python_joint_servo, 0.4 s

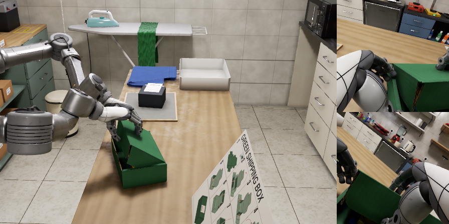R joints 87 58 -95 126 25 -68 106, 659 -100 132, 32 7 -95, 95 6 32, 57, tips 12 13 134, 25 86 135, 7 87 135, -11 85 131. L joints 81 52 -93 115 30 -43 140, 666 3 88, 5 -68 -73, -97 -20 11, 70, tips 12 -7 133, 27 -94 135, 7 -93 135, -11 -95 132. Torso joints 664. Base. Camera 562 -1269 792, 19 88 -44, 98 -20 1
right.servo_j([1.519, 1.020, -1.667, 2.196, 0.438, -1.194, 1.845])
right.gripper.move(0.057)
right.move_thumb(0.012, 0.013, 0.134)
right.move_index(0.025, 0.086, 0.135)
right.move_middle(0.007, 0.087, 0.135)
right.move_ring(-0.011, 0.085, 0.131)
left.servo_j([1.410, 0.915, -1.627, 2.005, 0.527, -0.752, 2.439])
left.gripper.move(0.070)
left.move_thumb(0.012, -0.007, 0.133)
left.move_index(0.027, -0.094, 0.135)
left.move_middle(0.007, -0.093, 0.135)
left.move_ring(-0.011, -0.095, 0.132)
torso.move(0.664)
base.move(0.000, 0.000, 0.000)

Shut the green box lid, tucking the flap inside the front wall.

right.servo_j([1.382, 0.991, -1.696, 2.212, 0.080, -1.301, 1.959])
right.gripper.move(0.042)
right.move_thumb(0.012, 0.017, 0.134)
right.move_index(0.024, 0.086, 0.135)
left.servo_j([1.383, 0.892, -1.633, 1.988, 0.483, -0.765, 2.445])
left.gripper.move(0.067)
left.move_thumb(0.012, -0.010, 0.134)
left.move_index(0.025, -0.093, 0.135)
torso.move(0.663)
